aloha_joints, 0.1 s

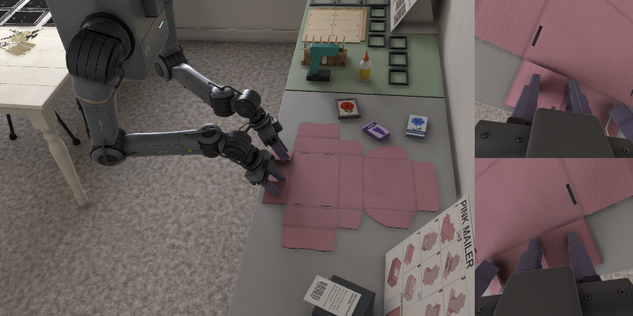R joints -20 -9 -15 109 20 -58 6, 413 -113 39, 50 11 -86, -24 -93 -27, 38. L joints -8 4 -40 101 30 -60 25, 416 27 38, 50 -13 -85, 21 -94 27, 38. Torso joints 609. Base. Camera 561 -1127 1131, -18 71 -68, 98 16 -10
[-0.140, 0.066, -0.690, 1.770, 0.529, -1.051, 0.430, 0.40, -0.344, -0.150, -0.261, 1.894, 0.347, -1.017, 0.107, 0.40, 0.609, 0.000, 0.000, 0.000]

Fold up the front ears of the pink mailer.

[-0.153, 0.053, -0.662, 1.749, 0.486, -1.027, 0.446, 0.40, -0.353, -0.170, -0.224, 1.869, 0.281, -0.984, 0.131, 0.40, 0.609, 0.000, 0.000, 0.000]
